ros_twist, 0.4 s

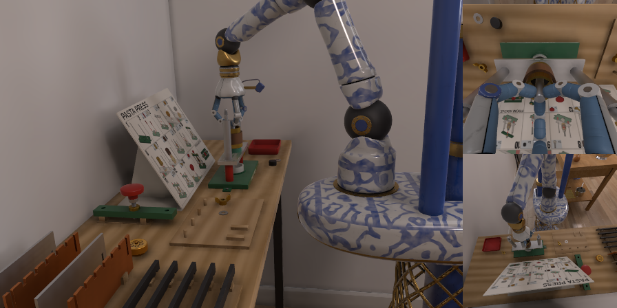R 432 -210 965, 0 0 -100, 53 85 0, 11, tips 0 -14 132, 12 7 132, -11 6 132. Base. Camera 207 1108 1273, 17 -94 -29, -99 -16 -5

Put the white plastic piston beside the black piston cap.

twist: {linear: {x: -0.003, y: -0.002, z: 0.111}, angular: {x: 0.00, y: 0.00, z: 0.00}}
gripper: {position: 0.000}
thumb: {thumb_x: 0.000, thumb_y: 0.003, thumb_z: -0.002}
index: {index_x: -0.004, index_y: -0.002, index_z: -0.002}
middle: {middle_x: 0.006, middle_y: -0.003, middle_z: -0.004}
cmd_vel: {linear: {x: 0.000, y: 0.000}, angular: {z: 0.000}}
